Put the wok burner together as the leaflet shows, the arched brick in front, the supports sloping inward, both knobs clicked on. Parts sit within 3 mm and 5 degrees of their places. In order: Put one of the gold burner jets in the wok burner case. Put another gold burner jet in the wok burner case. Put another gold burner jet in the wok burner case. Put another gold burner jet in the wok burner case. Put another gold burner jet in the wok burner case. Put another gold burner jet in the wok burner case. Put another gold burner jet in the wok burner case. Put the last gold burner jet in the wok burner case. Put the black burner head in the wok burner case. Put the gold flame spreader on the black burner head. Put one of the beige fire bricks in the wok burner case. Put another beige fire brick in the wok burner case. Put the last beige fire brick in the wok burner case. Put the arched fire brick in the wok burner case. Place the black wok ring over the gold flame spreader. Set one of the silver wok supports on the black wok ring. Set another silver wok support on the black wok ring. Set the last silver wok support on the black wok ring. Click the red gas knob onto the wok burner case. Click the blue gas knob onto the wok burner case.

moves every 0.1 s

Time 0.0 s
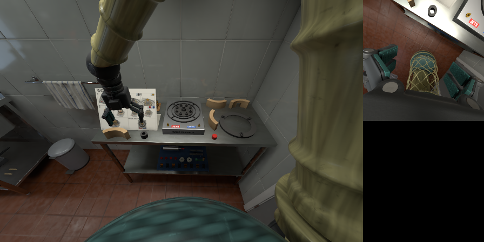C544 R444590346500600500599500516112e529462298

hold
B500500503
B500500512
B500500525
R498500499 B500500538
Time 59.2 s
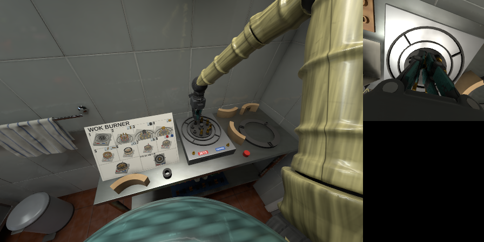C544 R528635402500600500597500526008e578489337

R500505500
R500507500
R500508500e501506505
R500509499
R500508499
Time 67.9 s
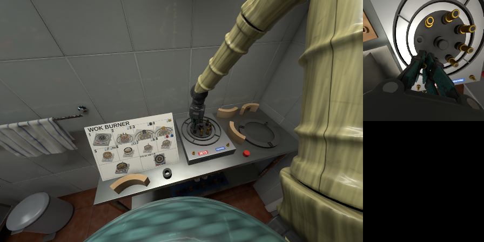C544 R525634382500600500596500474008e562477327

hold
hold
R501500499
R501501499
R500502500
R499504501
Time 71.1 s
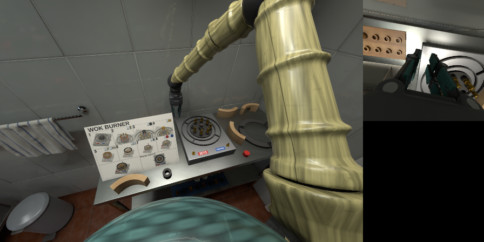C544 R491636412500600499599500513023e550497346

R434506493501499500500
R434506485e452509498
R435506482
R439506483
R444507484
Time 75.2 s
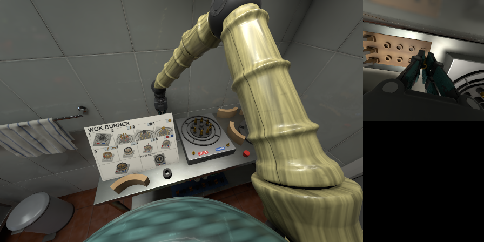C544 R474642411499600500599500514008e536502348

R560487509e546488497
R561487502500501499500e544485492
R557486489500506499500
R552487476499511499500
R546487467499513499500
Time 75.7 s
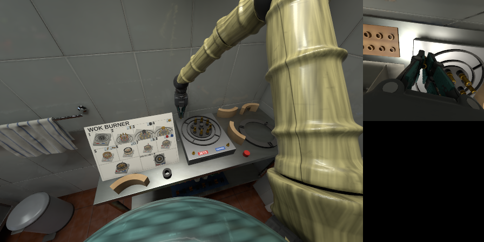C544 R505634408500600500600500506008e559492342

R540488465500514500500
R533492469500513500500
R525497475499509499500
R515503484499505499500
R507508492
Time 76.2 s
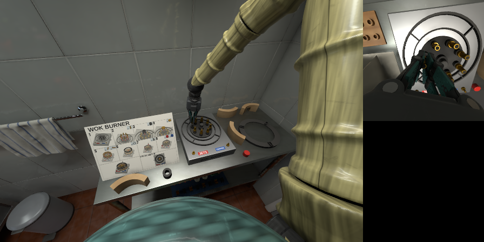C544 R521631394499600501599501487008e565481331

R503508497e501503504
R501505499e501503504
R500502500e500502502
hold
hold
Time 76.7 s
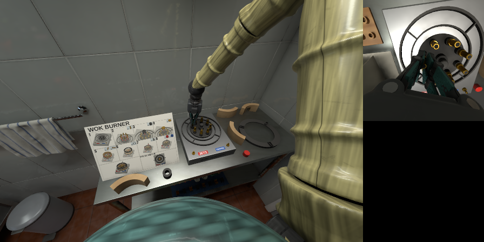C544 R522634393500600500599500487008e565482332

R498499500
hold
hold
R500500500
hold
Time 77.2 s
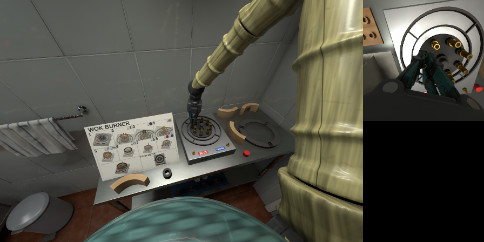C544 R522634393500600500599500487008e565482332

R501500500
hold
R500501499
R501503499
R501505500
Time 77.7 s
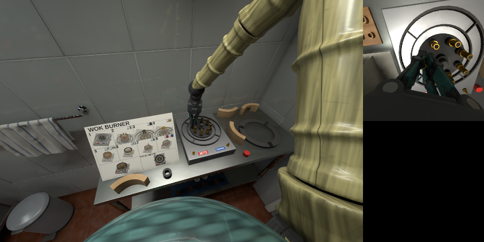C544 R522635393500600500599500487008e565482332

R501507500
R500508500
R500509499
R500509500
R500506500
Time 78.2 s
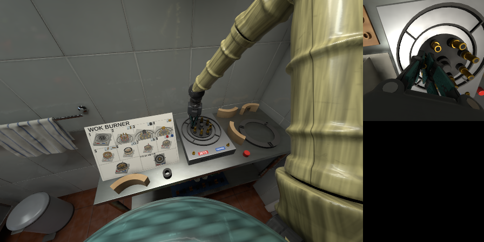C544 R523640393499600500599501487008e564484335

R500503500
hold
hold
hold
R500500500500500500515
hold
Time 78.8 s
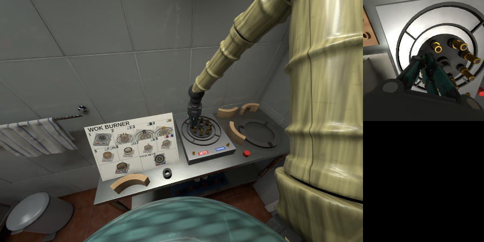C544 R523640393499600500599501487013e564485335

hold
hold
R500497499
R500492499
R500489500
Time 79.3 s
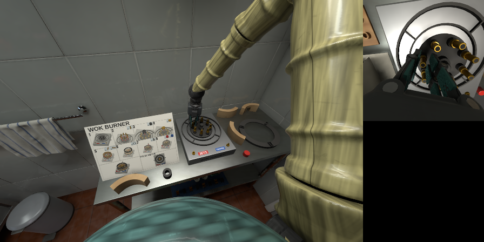C544 R523639392500600500599500487023e564484334

R499489500
R499491500
R500494500
R500497500
hold
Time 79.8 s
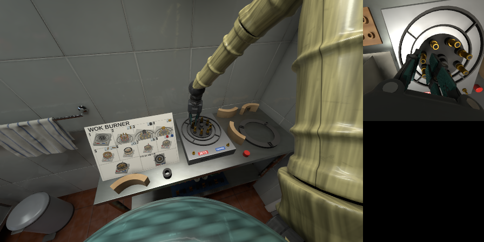C544 R523635393500600500599501487023e565482332

hold
Re503501501
Re513504503
Re522508505
Re527511506
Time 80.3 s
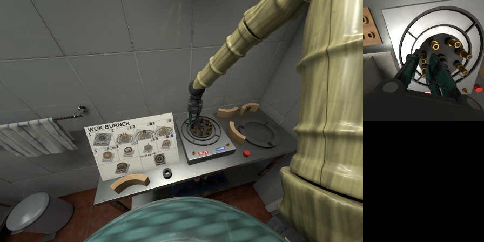C544 R522635393500600500599500487023e570484333

Re528512507
Re529513507
R500499500e529515507
Re529517506
Re529518506
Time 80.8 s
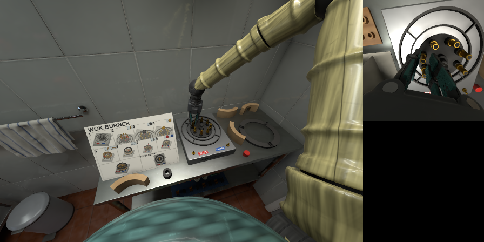C544 R523635393500600500599500487023e585491337

Re530520507
R500498500500500500540e528518506
R500490500500500500540e519508499
R500479499500500500540e511496491
R498464496500500500527e509486484
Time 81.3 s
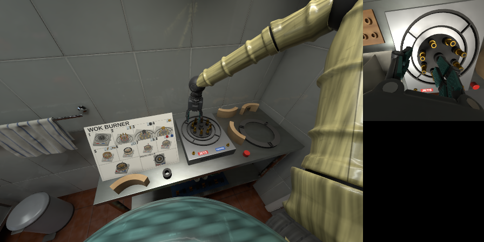C544 R522629392500600500599500487064e597496337

R496453492e510481479
R493447486e509477474
R488447478e506476472
R482455467e503477474
R476467457e502483480
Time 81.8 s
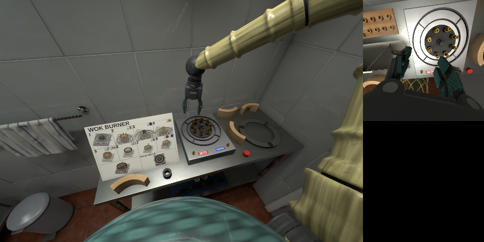C544 R516603381499600501599501487064e602485323

R473485449e494485485
R472500446e484484489
R471512445e476485493
R471519445e469486497
R472525447e464488501
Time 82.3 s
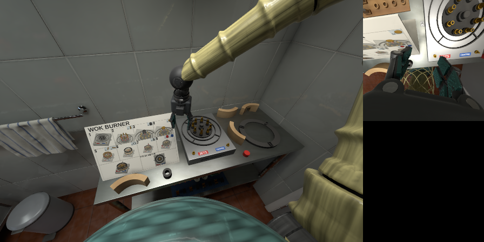C544 R501606352500600501599500487064e592475317

R473529449e458490504
R474534451e451492505
R476538454e443494506
R478543458e436498507
R480547463e427502507
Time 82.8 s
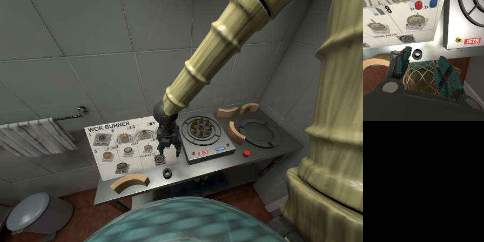C544 R488626328500600501599500487064e562471319

R484551470e422508506
R489551478e427514508
R493544486e438517506
R497535492e452516505
R499525496e466513503
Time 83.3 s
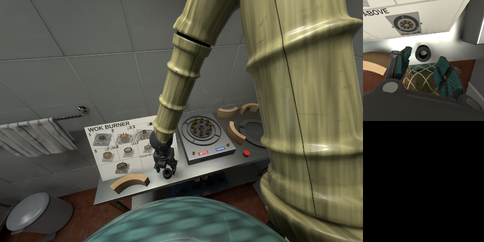C544 R484649319500600500599500487064e527477322

R500517498e474509499
R499510499e482505498
R500506499e488503498
hold
R500501500
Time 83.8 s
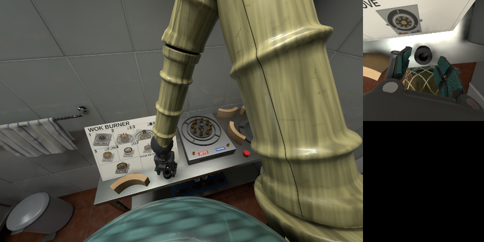C544 R484653319500600500599500487064e518480322

R500500500
hold
hold
hold
Re509503507
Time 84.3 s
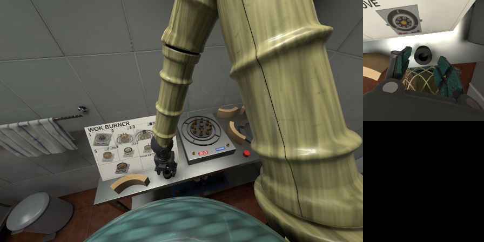C544 R484653319500600500599500487064e518480322

Re517506514
Re521508518
Re523509519
Re524511520
Re524512520
